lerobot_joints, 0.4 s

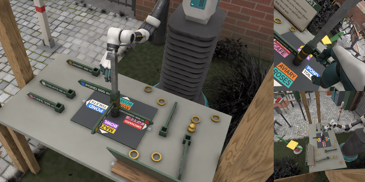R joints 38 9 86 16 -79 -9, 634 -266 197, 10 3 -99, 98 17 11, 42, tips 15 19 124, 23 75 125, 6 76 126, -10 40 66, -22 39 59. Torso joints 344. Base. Camera 1508 256 1187, -63 -27 -73, -43 90 4
{"j1.pos": 37.8, "j2.pos": 8.9, "j3.pos": 85.7, "j4.pos": 16.3, "j5.pos": -78.8, "j6.pos": -9.1, "grip.pos": 43, "thumb_x.pos": 15.4, "thumb_y.pos": 18.8, "thumb_z.pos": 124.3, "index_x.pos": 23.3, "index_y.pos": 75.1, "index_z.pos": 125.2, "middle_x.pos": 5.7, "middle_y.pos": 75.9, "middle_z.pos": 125.8, "ring_x.pos": -9.7, "ring_y.pos": 39.9, "ring_z.pos": 66.3, "little_x.pos": -21.6, "little_y.pos": 39.0, "little_z.pos": 59.4, "t1.pos": 343.5, "forward.pos": 0.0, "left.pos": 0.0, "turn_left.pos": 0.0}

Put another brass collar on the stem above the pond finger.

{"j1.pos": 28.4, "j2.pos": 13.8, "j3.pos": 95.6, "j4.pos": 36.2, "j5.pos": -87.1, "j6.pos": -9.5, "grip.pos": 44, "thumb_x.pos": 15.1, "thumb_y.pos": 18.7, "thumb_z.pos": 124.2, "index_x.pos": 23.4, "index_y.pos": 75.5, "index_z.pos": 125.2, "middle_x.pos": 5.6, "middle_y.pos": 76.4, "middle_z.pos": 125.8, "ring_x.pos": -9.8, "ring_y.pos": 40.4, "ring_z.pos": 66.2, "little_x.pos": -21.5, "little_y.pos": 39.0, "little_z.pos": 59.3, "t1.pos": 343.6, "forward.pos": 0.0, "left.pos": 0.0, "turn_left.pos": 0.0}
